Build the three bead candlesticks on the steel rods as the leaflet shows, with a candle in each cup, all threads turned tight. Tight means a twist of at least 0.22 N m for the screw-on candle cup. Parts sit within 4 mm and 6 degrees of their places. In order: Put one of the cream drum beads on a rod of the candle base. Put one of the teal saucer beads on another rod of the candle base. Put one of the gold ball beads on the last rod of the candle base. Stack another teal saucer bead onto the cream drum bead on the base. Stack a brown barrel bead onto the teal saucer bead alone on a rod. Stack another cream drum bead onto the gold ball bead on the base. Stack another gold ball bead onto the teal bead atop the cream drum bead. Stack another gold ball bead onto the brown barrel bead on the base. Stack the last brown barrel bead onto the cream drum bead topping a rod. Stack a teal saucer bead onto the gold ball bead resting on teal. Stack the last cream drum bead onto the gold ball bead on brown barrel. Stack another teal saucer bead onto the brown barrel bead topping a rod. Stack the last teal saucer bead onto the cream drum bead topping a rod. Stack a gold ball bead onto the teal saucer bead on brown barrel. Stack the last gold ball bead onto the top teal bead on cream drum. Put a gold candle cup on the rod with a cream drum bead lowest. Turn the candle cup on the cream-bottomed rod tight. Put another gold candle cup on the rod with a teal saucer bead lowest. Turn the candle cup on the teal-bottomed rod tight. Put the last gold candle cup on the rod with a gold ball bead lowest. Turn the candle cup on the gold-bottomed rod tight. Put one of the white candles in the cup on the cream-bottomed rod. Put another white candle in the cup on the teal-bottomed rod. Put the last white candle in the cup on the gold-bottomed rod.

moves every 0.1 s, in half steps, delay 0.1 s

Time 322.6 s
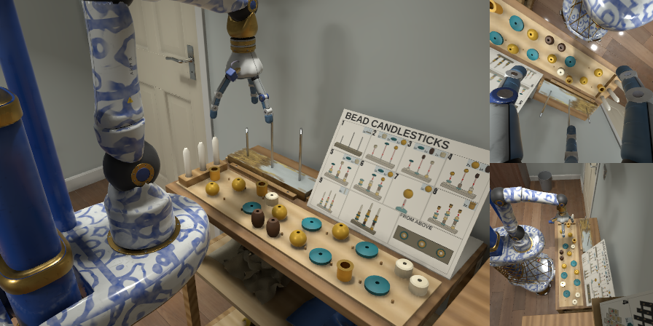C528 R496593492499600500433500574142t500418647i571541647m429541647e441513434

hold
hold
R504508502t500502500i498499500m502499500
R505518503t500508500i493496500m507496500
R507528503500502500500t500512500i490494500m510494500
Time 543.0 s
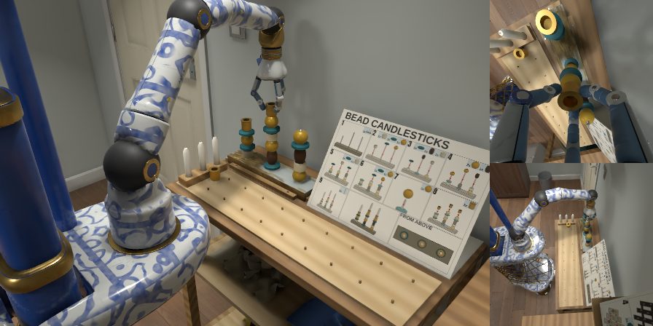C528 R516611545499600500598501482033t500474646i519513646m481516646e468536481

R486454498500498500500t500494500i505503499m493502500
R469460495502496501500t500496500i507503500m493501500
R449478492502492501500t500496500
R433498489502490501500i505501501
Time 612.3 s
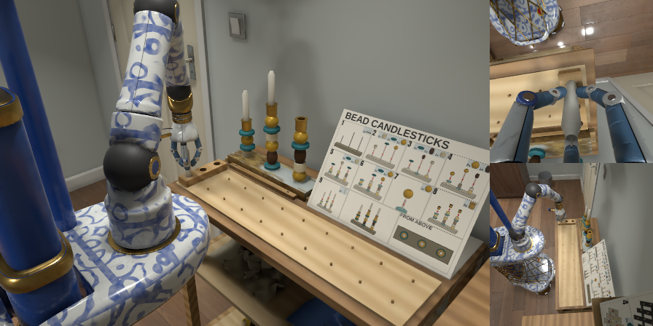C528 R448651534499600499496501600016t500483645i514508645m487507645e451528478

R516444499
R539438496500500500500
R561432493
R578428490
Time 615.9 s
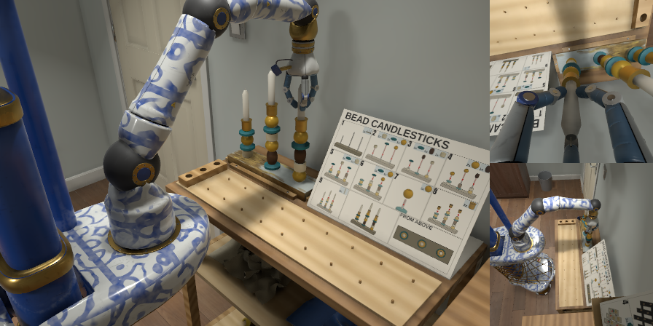C528 R535602523500600500496500600016t500483645i514508645m487507645e479531465

hold
R500498500t500504498i494496497m506496496
R500496500t500501499i498499499m502499499
Rt500499500i501500500m499500500
R500492500t500499500i501501500m499501500
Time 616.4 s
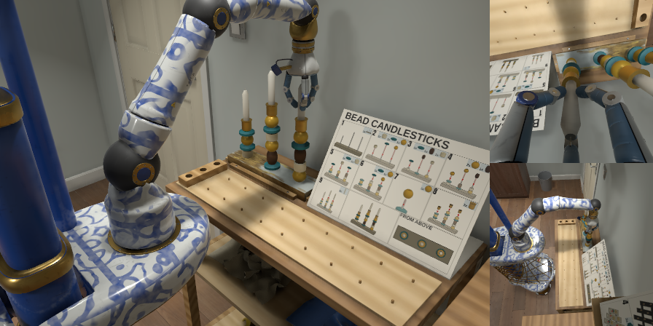C528 R536602523500600500496500600018t500482646i515508645m486508646e479531465

R500468500t500498500i501501500m498501500
R501442498t500498500i502501500m498501500
R499416497t500495500i505503500m494504500
R498404495t500495501i505503501m494504501
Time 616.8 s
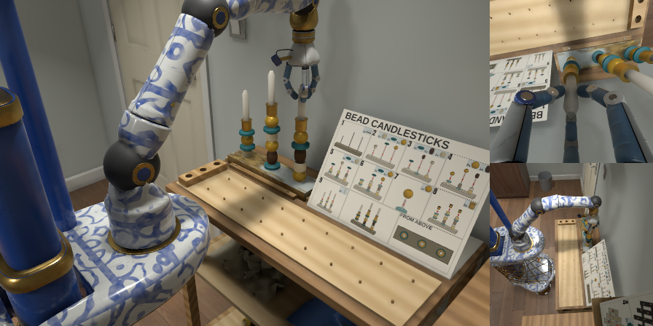C528 R536594523500600501496499600022t500480646i517509646m484509646e478531464

R492416485t500496501i505503501
R480440471t500497501m497502501
R458466452
R435482437
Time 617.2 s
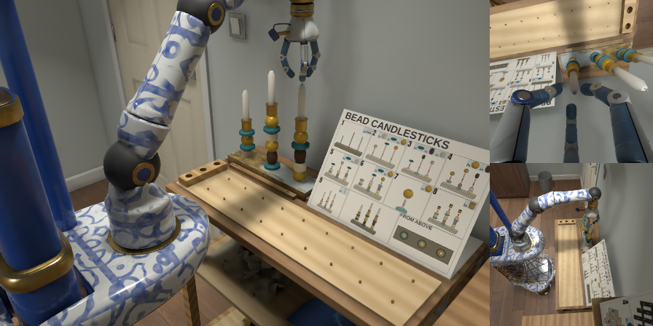C528 R531578517500600501495499600034t500475647i522512646m479512647e474526460

R417494428
R412502433
R428506447
R450504461
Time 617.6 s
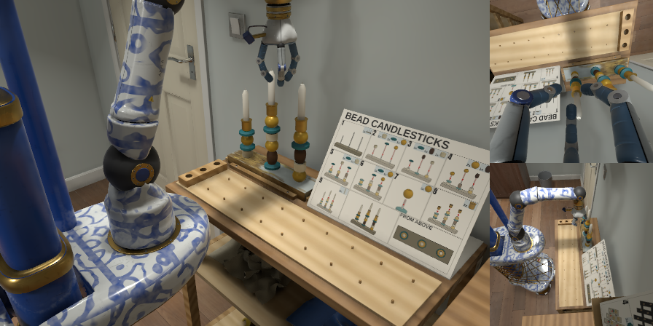C528 R516578505501600501495499600035t500474647i522513646m478513647e460518448

R474502479
hold
hold
hold
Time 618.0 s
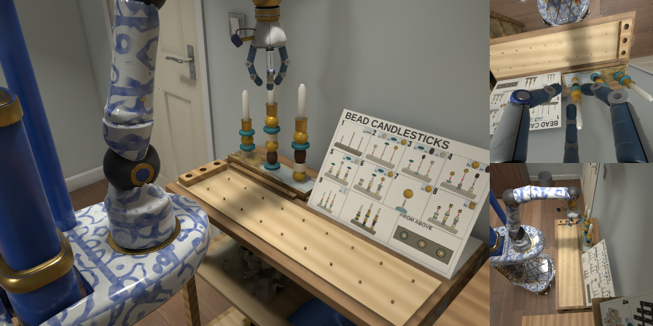C528 R511578501500600501496499600035t500474647i522513646m478513647e453515443

hold
hold
hold
hold
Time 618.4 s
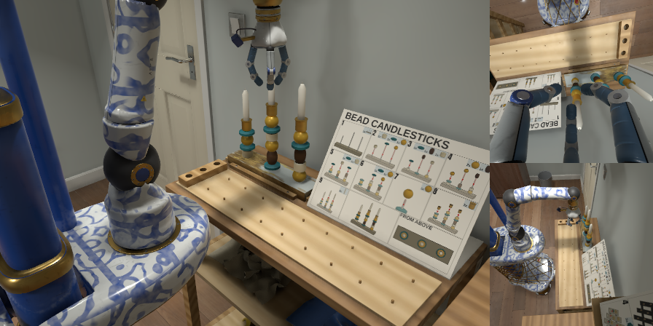C528 R512578501500600500495500600035t500474647i522513646m478513647e453515444

hold
hold
hold
hold
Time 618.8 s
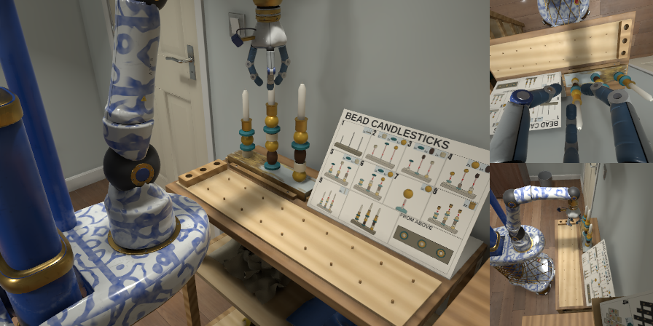C528 R512578501500600500495500600035t500474647i522513646m478513647e453515444

done
